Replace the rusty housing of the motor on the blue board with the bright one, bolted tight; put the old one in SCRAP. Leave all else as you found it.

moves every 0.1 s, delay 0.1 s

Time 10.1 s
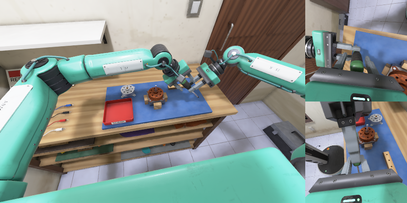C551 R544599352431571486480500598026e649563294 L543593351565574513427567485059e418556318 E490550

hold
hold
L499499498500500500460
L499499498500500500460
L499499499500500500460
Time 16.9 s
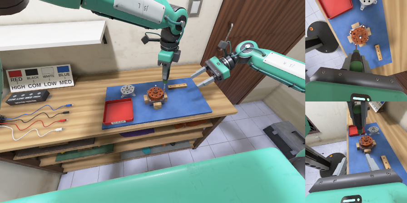C551 R550588353420558484480499598060e652562289 L515581354499600501554500584029e443498301 E490550

L500500499500562500500
L500499499500562500500
L499499498500562500500
L499499498501562500500e491518511
L499500498501562500500
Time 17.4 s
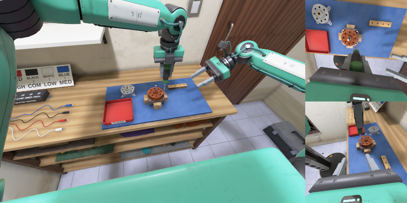C551 R550588353420558484480499598060e652562289 L515582353500600501599500488029e436508307 E490550

L500499498500562500500
L499499499500562500500
L499499499500563500500
L499500498500563500500e497517507
L500500498500562500500
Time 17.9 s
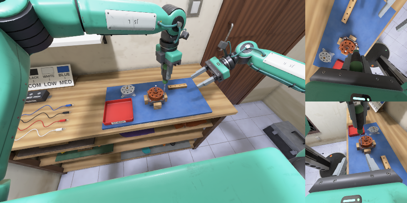C551 R550588353420558484480499598060e652562289 L515582353501600500532500405029e432518312 E490550

L500499498500562500500
L499499498500562500500
L498499499500563500500
L499499499500563500500e501514505
L499499498500562500500
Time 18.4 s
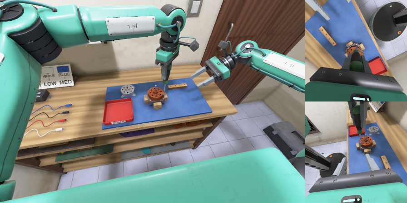C551 R550588353420558484480499598060e652562289 L515582353501600500429500430029e430526315 E490550

L500499498500562500500
L499499498500558500500
L499499498500538500500
L499499498500515500500
hold
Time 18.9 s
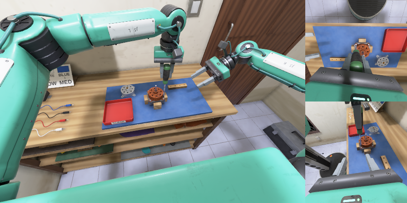C551 R550588353420558484480499598060e652562289 L515582353500600499400500500029e430530316 E490550

hold
L499503499501519500500
L499507499501535500500e501507502
L499509499500528500500
L499507499500507500500
